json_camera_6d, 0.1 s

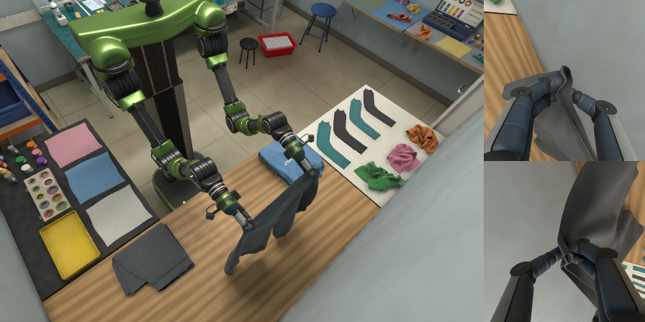R 22 214 879, 60 71 36, -21 -30 93, 0, tips 0 -5 141, 12 8 145, -12 8 144. L 263 45 999, 60 74 32, 9 34 -94, 0, tips 0 3 141, 12 -9 145, -12 -9 145. Base. Camera 2160, 7 -54 -84
{"right": {"position": [0.022, 0.214, 0.879], "rotation": [-0.774, 0.632, 0.028, -0.210, -0.299, 0.931], "gripper": 0.000, "thumb": [0.000, -0.005, 0.141], "index": [0.012, 0.008, 0.145], "middle": [-0.012, 0.008, 0.144]}, "left": {"position": [0.263, 0.045, 0.999], "rotation": [0.797, -0.588, -0.137, 0.086, 0.335, -0.938], "gripper": 0.000, "thumb": [0.000, 0.003, 0.141], "index": [0.012, -0.009, 0.145], "middle": [-0.012, -0.009, 0.145]}, "base": [0.000, 0.000, 0.000]}

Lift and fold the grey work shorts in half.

{"right": {"position": [0.020, 0.216, 0.875], "rotation": [-0.782, 0.623, 0.025, -0.196, -0.283, 0.939], "gripper": 0.000, "thumb": [0.000, 0.009, 0.133], "index": [0.012, -0.005, 0.139], "middle": [-0.012, -0.005, 0.139]}, "left": {"position": [0.265, 0.046, 1.001], "rotation": [0.794, -0.594, -0.127, 0.095, 0.328, -0.940], "gripper": 0.000, "thumb": [0.000, -0.010, 0.134], "index": [0.012, 0.006, 0.138], "middle": [-0.012, 0.004, 0.138]}, "base": [0.000, 0.000, 0.000]}
